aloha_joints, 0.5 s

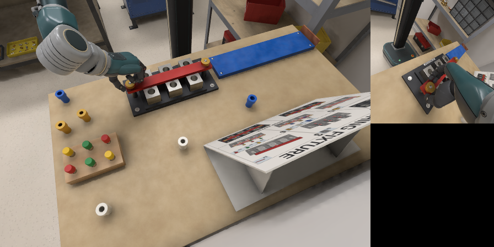R joints 89 59 -102 58 130 -95 -118, 511 -391 928, 1 0 -100, -40 91 0, 38, tips 15 20 124, 24 73 125, 7 73 125, -10 40 66, -22 39 60. Torso joints 699. Base. Camera 920 -376 1386, -43 17 -89, 37 93 0
[1.546, 1.036, -1.784, 1.018, 2.262, -1.653, -2.055, 0.39, 0.015, 0.020, 0.124, 0.024, 0.073, 0.125, 0.007, 0.073, 0.125, -0.010, 0.040, 0.066, -0.022, 0.039, 0.060, 0.699, 0.000, 0.000, 0.000]

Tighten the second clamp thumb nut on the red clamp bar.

[1.593, 0.846, -1.876, 0.957, 1.968, -1.950, -2.770, 0.39, 0.015, 0.020, 0.124, 0.024, 0.072, 0.125, 0.007, 0.073, 0.125, -0.010, 0.040, 0.065, -0.021, 0.039, 0.060, 0.697, 0.000, 0.000, 0.000]
